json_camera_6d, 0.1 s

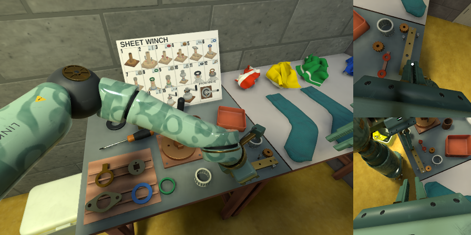R 397 61 415, -58 60 55, -8 -71 70, 17. L 207 150 494, 56 45 70, 28 69 -67, 7. Base. Head 6 46. Camera 1294, 0 -70 -72
{"right": {"position": [0.397, 0.061, 0.415], "rotation": [-0.814, -0.361, -0.455, -0.075, -0.712, 0.698], "gripper": 0.017}, "left": {"position": [0.207, 0.150, 0.494], "rotation": [0.782, -0.568, -0.258, 0.280, 0.689, -0.669], "gripper": 0.007}, "base": [0.000, 0.000, 0.000], "head": [0.100, 0.797]}

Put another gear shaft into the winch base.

{"right": {"position": [0.397, 0.061, 0.415], "rotation": [-0.814, -0.361, -0.455, -0.075, -0.712, 0.698], "gripper": 0.017}, "left": {"position": [0.189, 0.135, 0.481], "rotation": [0.782, -0.568, -0.257, 0.280, 0.688, -0.669], "gripper": 0.006}, "base": [0.000, 0.000, 0.000], "head": [0.102, 0.797]}
